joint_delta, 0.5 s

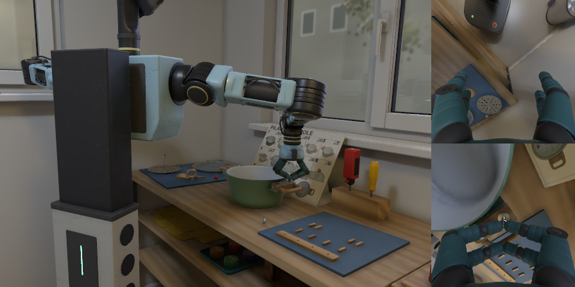R joints 37 83 -54 107 -101 76 -91, 399 -413 116, 0 0 -100, 42 -91 0, 1, tips 19 -8 109, 19 9 109, -19 7 108, -19 -7 108. L joints 135 80 -124 132 -77 93 158, 349 286 289, -1 0 -100, -30 95 0, 112, tips 19 66 131, 19 -66 131, -19 -66 131, -19 66 131. Torso joints 741. Base. Camera -799 -678 446, 89 42 -16, 42 -91 1

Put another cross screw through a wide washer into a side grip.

R498497498499497497502499t500501499i500497498m500499499r500501499 B500500500
